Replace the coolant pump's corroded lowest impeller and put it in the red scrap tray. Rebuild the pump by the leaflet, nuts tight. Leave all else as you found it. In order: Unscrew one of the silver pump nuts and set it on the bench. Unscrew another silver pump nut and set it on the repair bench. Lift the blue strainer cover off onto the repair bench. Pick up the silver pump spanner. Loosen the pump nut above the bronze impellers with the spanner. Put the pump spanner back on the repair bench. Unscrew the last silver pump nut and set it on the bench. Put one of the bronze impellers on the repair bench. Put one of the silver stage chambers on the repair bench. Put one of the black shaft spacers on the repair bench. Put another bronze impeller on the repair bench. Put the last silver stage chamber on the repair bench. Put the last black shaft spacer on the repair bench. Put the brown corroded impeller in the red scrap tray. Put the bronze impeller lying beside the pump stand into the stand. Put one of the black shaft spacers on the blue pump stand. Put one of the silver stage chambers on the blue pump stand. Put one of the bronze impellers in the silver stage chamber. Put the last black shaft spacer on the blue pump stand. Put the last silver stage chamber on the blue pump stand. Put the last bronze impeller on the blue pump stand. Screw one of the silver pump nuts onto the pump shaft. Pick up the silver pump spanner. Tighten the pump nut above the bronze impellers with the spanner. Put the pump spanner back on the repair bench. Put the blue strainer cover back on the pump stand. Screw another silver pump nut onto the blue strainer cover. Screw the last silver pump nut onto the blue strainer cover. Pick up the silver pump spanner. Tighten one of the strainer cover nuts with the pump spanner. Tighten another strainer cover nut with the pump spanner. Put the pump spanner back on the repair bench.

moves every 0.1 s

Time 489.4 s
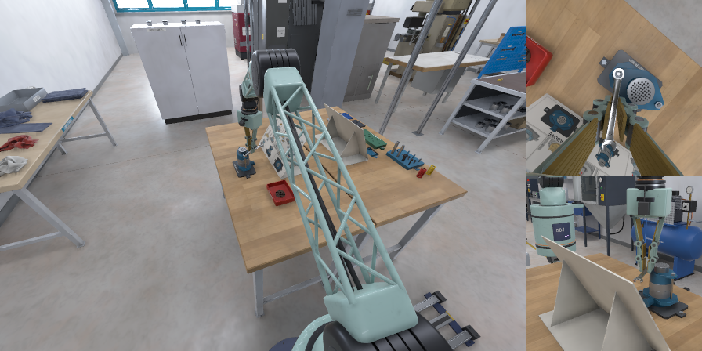C541 R481675510500600500425500566012e507541406

hold
hold
hold
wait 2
R500501500
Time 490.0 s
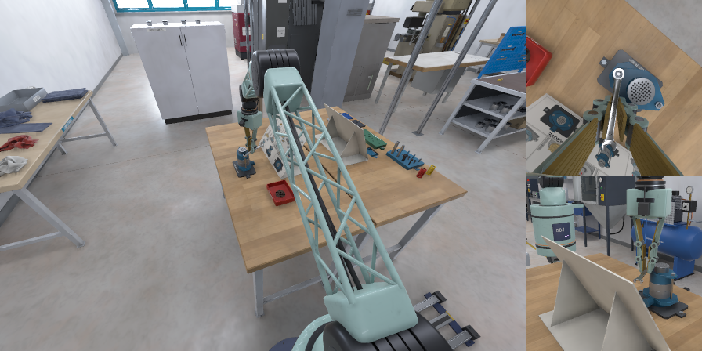C541 R481675510500600500425500566012e507541406

R500502500500501500500
R503502497500507500500
R505501495500514500500
R506500493500516500500
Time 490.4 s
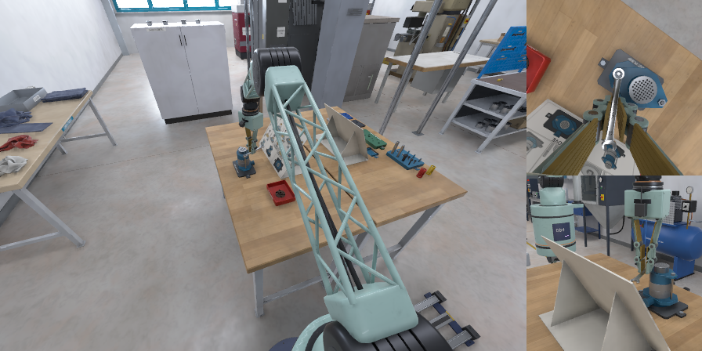C541 R482676509499600501432499573012e508539406

R506500492499517499500
R506500491498517499500
R505500491497516499500
R504500493497513500500
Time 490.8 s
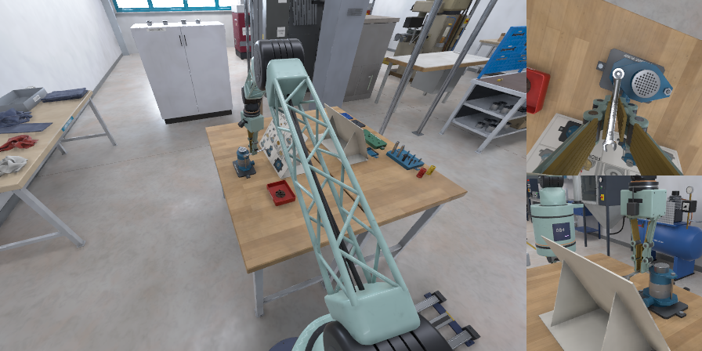C541 R484676506500600502451498587012e509535404

R502500494498509500500
R502500495498506500500
R502500495498506499500
R502500495498506500500
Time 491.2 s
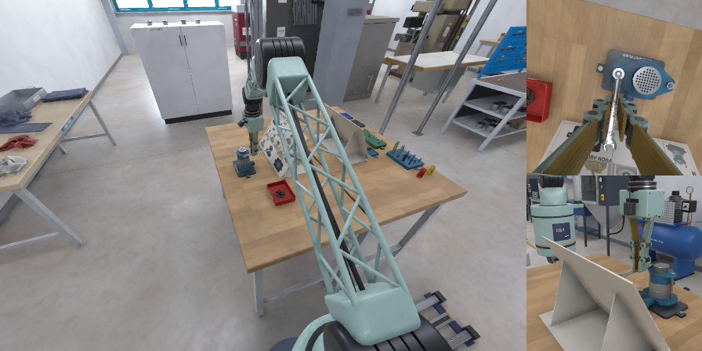C541 R485676505500600501460499592012e509534403

R502500495498507500500
R502500492498511500500
R502500490498515500500
R502500489498517500500
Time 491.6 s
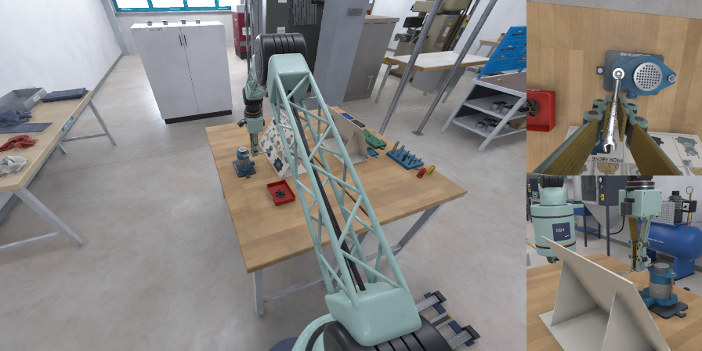C541 R486676503500600502475498597012e509531402

R502500488498517500500
R501500488497517500500
R500500488497517500500
R499500488497517500500
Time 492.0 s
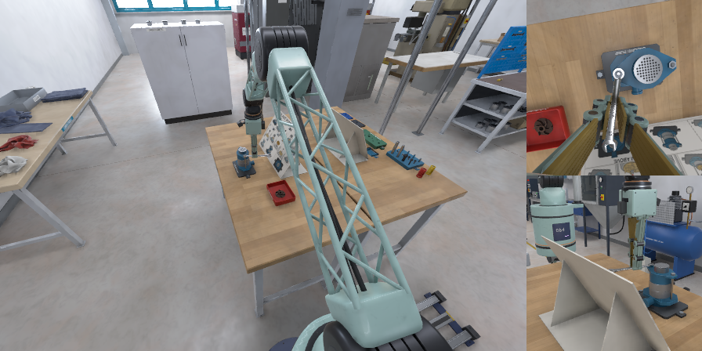C541 R486676499500600502500498600012e509527400

R498500487497517500500
R498500488497517500500
R497500488497517501500
R496500488497517501500
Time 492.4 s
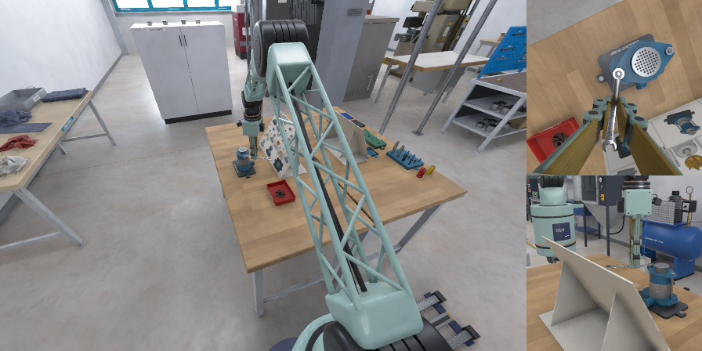C541 R486676495501600502525497597012e509525398

R495500488497517501500
R494500488497517501500
R494500488497516501500
R494500490497513501500
